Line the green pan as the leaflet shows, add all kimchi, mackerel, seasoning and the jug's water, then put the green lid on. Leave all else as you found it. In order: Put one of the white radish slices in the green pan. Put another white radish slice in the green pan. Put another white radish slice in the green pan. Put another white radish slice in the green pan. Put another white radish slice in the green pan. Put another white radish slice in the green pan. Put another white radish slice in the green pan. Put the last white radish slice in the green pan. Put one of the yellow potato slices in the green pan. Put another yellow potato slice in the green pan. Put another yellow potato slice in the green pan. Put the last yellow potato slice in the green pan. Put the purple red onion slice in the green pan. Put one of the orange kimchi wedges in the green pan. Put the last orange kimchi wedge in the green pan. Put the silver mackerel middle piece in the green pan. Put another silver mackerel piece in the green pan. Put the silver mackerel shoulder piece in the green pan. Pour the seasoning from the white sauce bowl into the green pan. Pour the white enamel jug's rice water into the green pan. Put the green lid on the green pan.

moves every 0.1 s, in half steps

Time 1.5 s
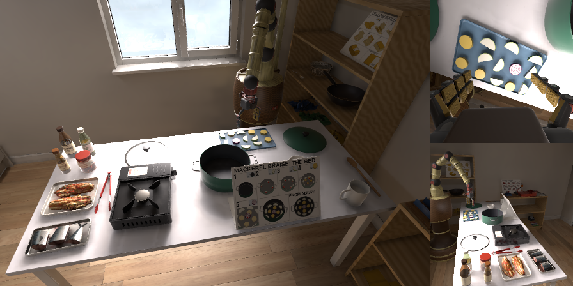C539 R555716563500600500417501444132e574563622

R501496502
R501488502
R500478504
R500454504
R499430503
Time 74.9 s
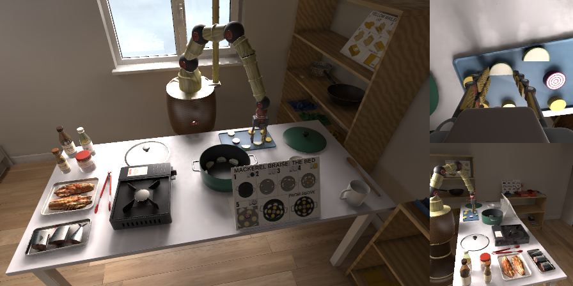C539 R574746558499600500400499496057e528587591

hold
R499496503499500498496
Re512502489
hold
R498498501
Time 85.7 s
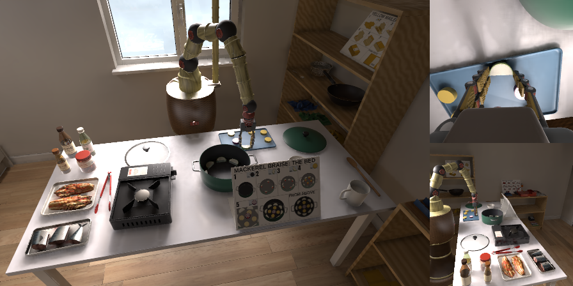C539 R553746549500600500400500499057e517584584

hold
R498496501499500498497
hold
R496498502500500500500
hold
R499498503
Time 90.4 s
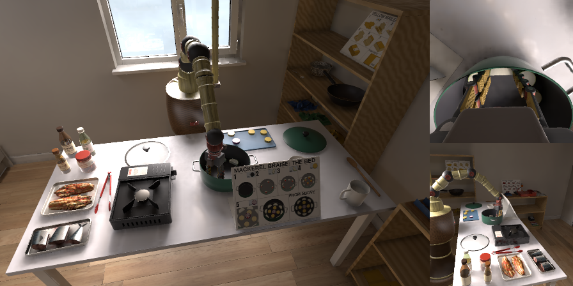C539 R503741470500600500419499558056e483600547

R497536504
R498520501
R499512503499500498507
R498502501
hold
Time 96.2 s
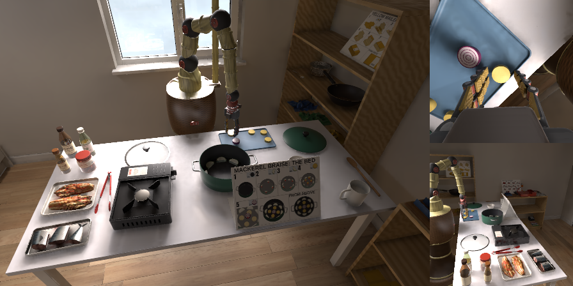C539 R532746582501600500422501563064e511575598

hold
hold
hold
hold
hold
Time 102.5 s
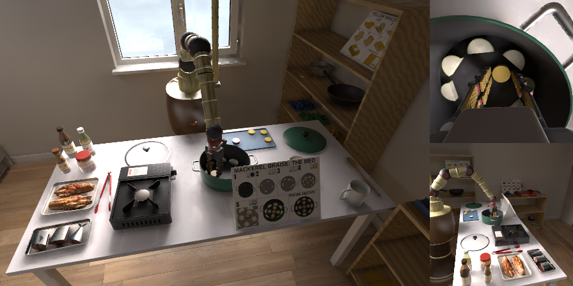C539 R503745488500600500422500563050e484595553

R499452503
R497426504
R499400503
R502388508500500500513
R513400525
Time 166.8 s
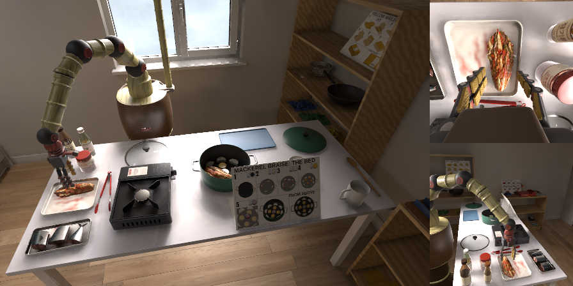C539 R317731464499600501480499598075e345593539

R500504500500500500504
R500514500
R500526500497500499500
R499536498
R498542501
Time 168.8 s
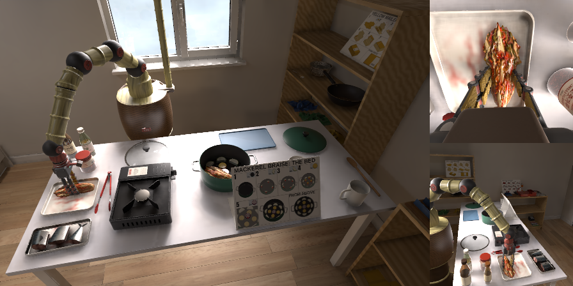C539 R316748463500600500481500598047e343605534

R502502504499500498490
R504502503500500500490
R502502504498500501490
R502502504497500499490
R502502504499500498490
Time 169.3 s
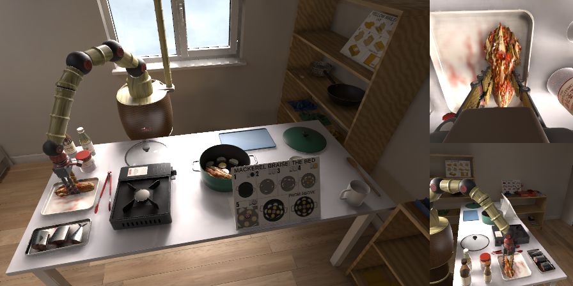C539 R316748463500600500481500598042e343605534

R501502502500498500490
hold
hold
R504502503497500499493
hold
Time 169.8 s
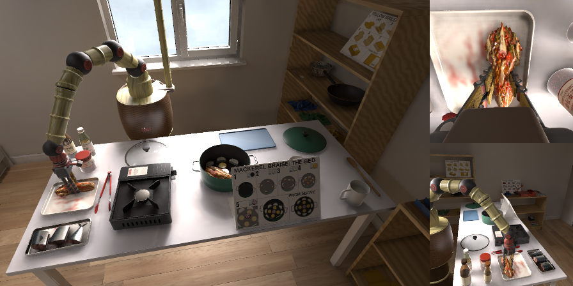C539 R316748463500600500480500598034e343605534

R502500504
R502498504
R502494504
R504486503500500500508
R504476503
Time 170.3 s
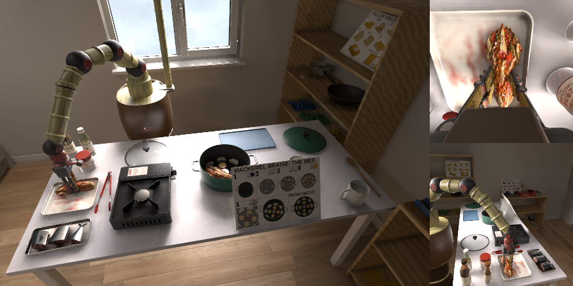C539 R316747463500600500480500598033e343604534

R503458501
R505438502
R519422506499494498506
R536416508500488500500
R558422513502480499500
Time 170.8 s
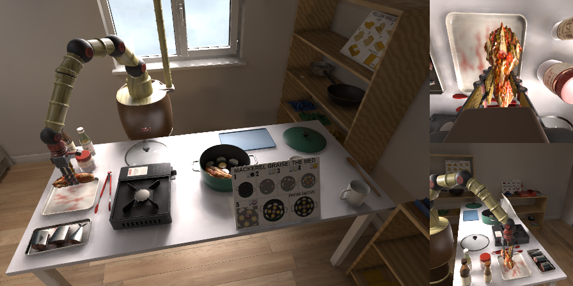C539 R320732464500600499476501597034e347592539

R575430515502472499500
R583436518502468499500
R588438518502468499500
R590442517502468499500
R591450518502468499500
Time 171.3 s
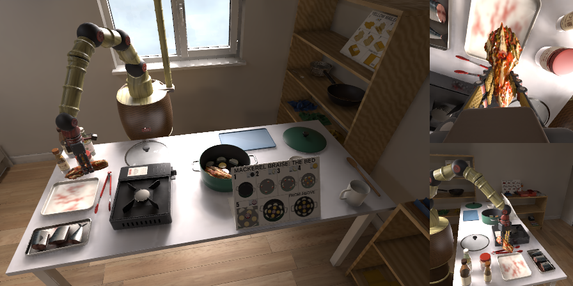C539 R342715468500600499450501587034e360577547

R596466520502466499500
R600482520502466499500
R605490520502468499500
R605494520501468497500
R606496522501468497500
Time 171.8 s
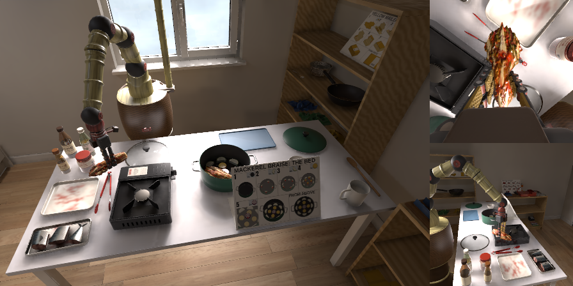C539 R372711473500600500424500565033e374571551

R606496522499468498500
R606494522500468500500
R606494522502466499500
R605494520501466497500
R602496519499468498500
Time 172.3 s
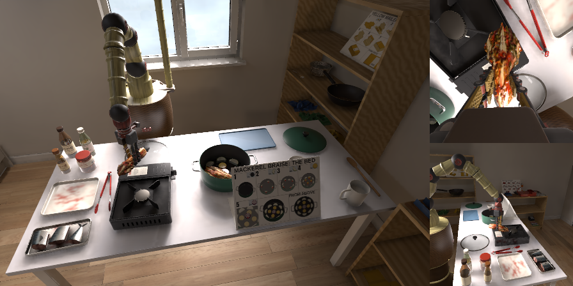C539 R401711478500600500408500538033e388569554

R602496519499468498500
R603496521502468499500
R603496521502468499500
R602494519499468498500
R602494519499468498500
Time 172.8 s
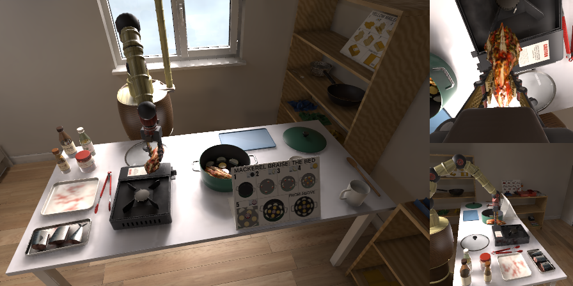C539 R426711483499600500401499512033e402570557

R603494521501468497500
R601494522501468497500
R600494520499468498500
R600496520499466498500
R602496519501466497500
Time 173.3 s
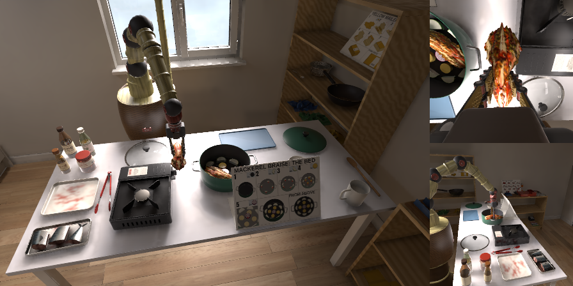C539 R458711489499600500403500478033e416573559

R602496519502468499500
R602494519499468498500
R601494522499468498500
R601494522499468498500
R602494519499468498500
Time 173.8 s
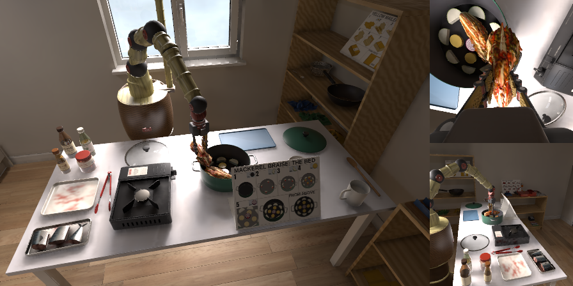C539 R484710493499600500412499452033e430579560

R602496519501468497500
R602494519501468497500
R600494520499468498500
R596494520499470498500
R589496519499472498500
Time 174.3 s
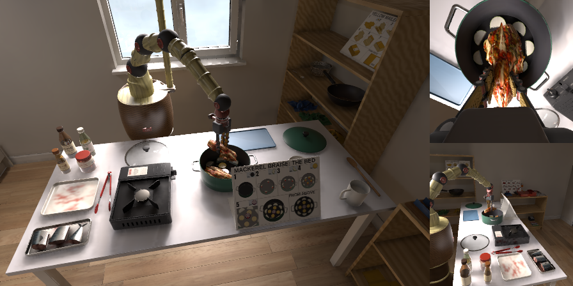C539 R514710499499600501432500426033e445588561

R565496513499478498500
R539494509499486498500
R516492505
hold
hold
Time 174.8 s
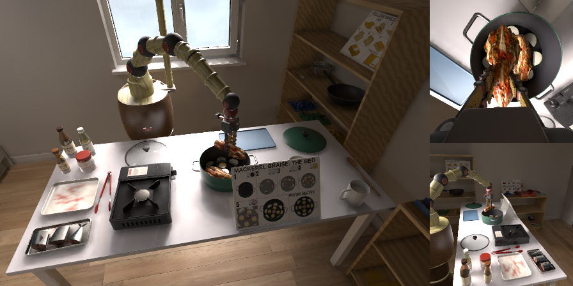C539 R522710500500600500439500421033e450593562

hold
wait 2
R496494502
R494494501
hold
R496494502
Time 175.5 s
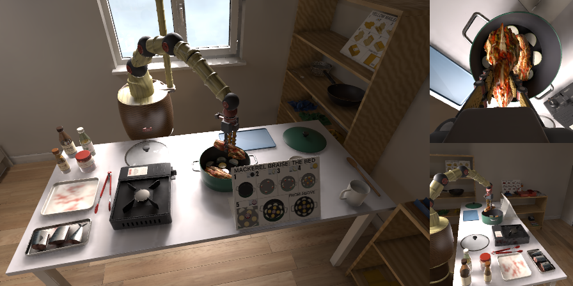C539 R522710500500600500439500421033e450593562

hold
R497494504500498500500
R496500502
R496510502
R498528501
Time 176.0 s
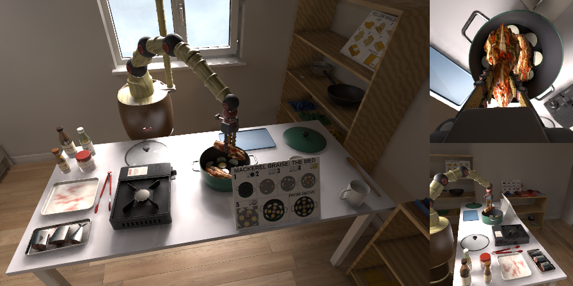C539 R522712500500600501440500420033e450594562

R499546503
R499562503
R496570502
R496568502
R496560502497498499500
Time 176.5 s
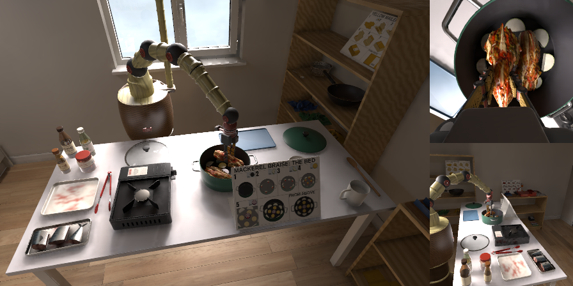C539 R522731500499600501440500420033e454604559

R499548503
R497538504
R498526501
R496516502
R496506502500500500540
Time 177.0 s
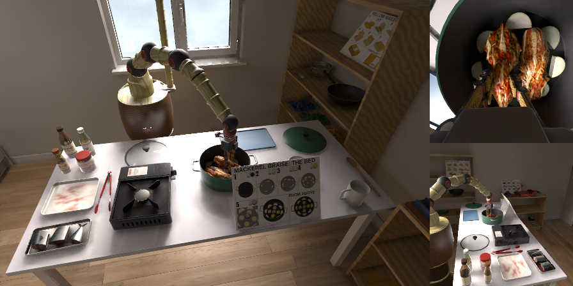C539 R522741500500600500440500420033e456611557

R498498501499500498540
R498494501499500498540
R496494502500500500540
R496494502500500500540
R498494501500500500533
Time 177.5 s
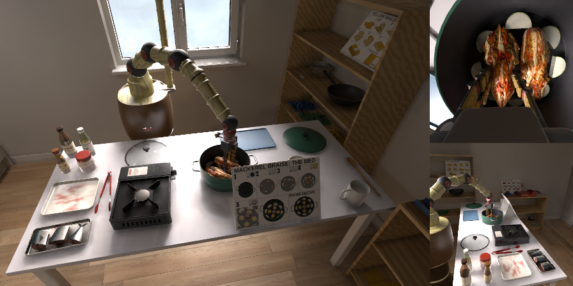C539 R522741500500600500440500420049e456611557

hold
hold
hold
R497498504
hold
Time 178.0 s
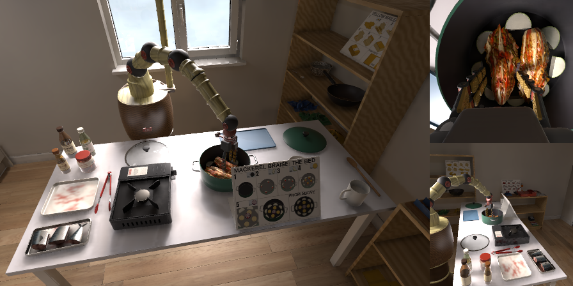C539 R522741500500600500440500420075e456611557

hold
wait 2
R496488502
R496480502
R498464501
R498448501
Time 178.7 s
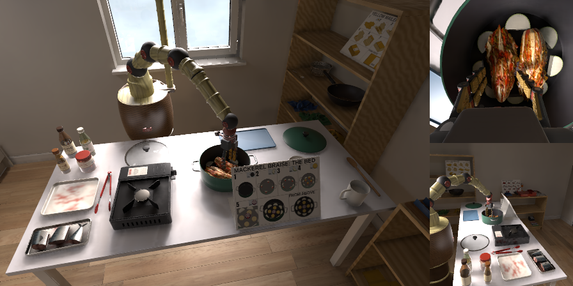C539 R522737500500600500440500420075e455609558

R496428502
R494416501
R489410492500502500500
R477416485500504500479
R456438467498508496500
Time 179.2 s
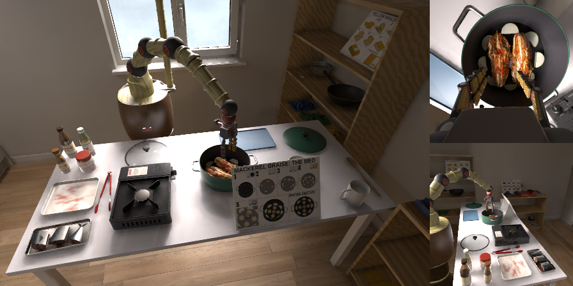C539 R520717498500600499439500421075e450595560

R434462451497512495500
R414482434497516495500
R405490425495516496500
R401496425494518497500
R401496425493518495500
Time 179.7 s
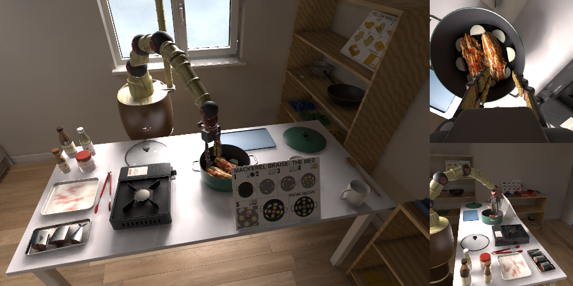C539 R498712480505600496429501430054e436588554

R401496425493518495500
R400496424494518497500
R401496423494518497500
R401496423491518496500
R401496425491518496500
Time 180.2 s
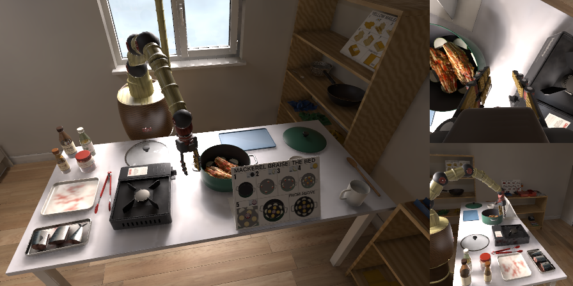C539 R471712459509599489418501443054e422587546

R401494425492518497500
R402496424492518497500
R401498423492518497500
R401496423492518497500
R402496424492518497500
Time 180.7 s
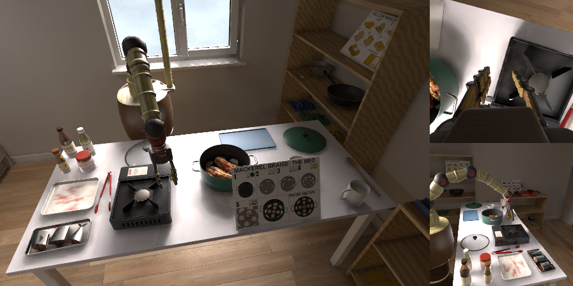C539 R445712438509598481409500458054e408590537

R401498427492518497500
R401496425490518498500
R400496424490518498500
R402496424490518498500
R402498424490518498500
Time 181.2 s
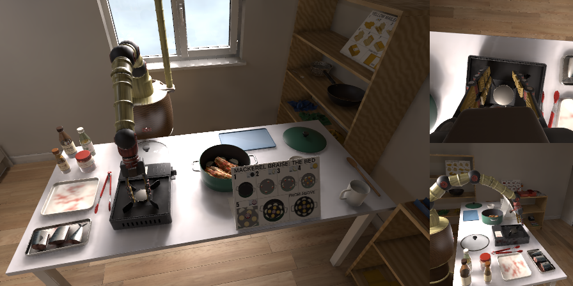C539 R418713417508596473404500474054e395598529

R402496424490518498500
R408496431490516498500
R419496439491514500500
R439496457494512501500
R464496474496508500500
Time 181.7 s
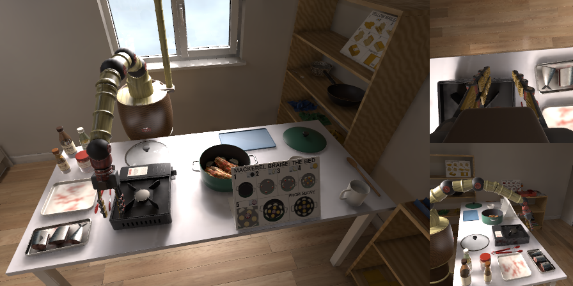C539 R396713400505594466401501487054e385610522

R484496490
R497494499
R502496504498500501500
hold
B500499500
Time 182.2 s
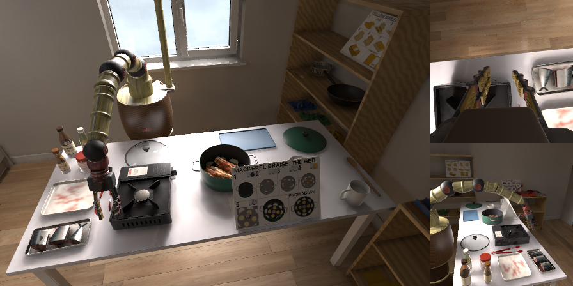C539 R393713397504593464401500489054e384611521

B500492500
B500479500
B500465500
B500453500
B500445500
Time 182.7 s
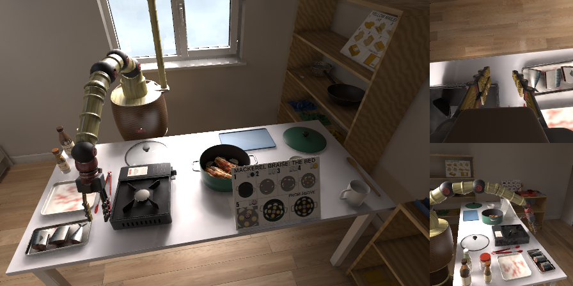C539 R379713395504593464401500489054e370611519

B500441500
B500442500
B500447500
B499456500
B499469500
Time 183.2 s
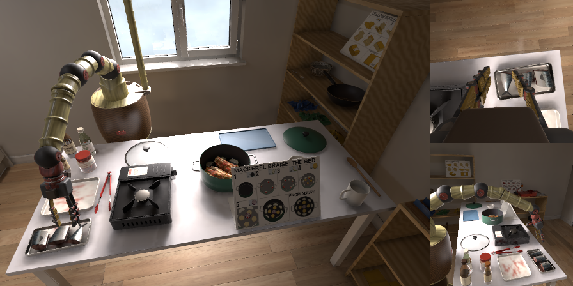C539 R350713389505593465401501489054e342611514

B500484500
hold
hold
hold
hold
